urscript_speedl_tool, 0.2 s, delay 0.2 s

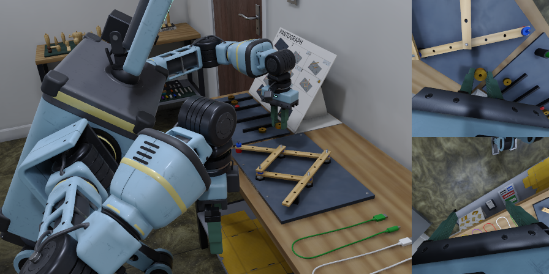R -21 513 613, 0 100 -1, 3 1 100, 110. L 188 654 1256, -1 100 0, -71 0 70, 26. Base. Camera 744, -4 48 88, 100 8 0

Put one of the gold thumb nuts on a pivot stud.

speedl(in_tool([0.000, 0.000, 0.000, 0.00, 0.00, 0.00]), a=5) # right
rq_move(0) # right
speedl(in_tool([0.060, -0.044, 0.004, 0.04, 0.00, -0.60]), a=5) # left
rq_move(255) # left
set_base([0.000, 0.000, 0.00])
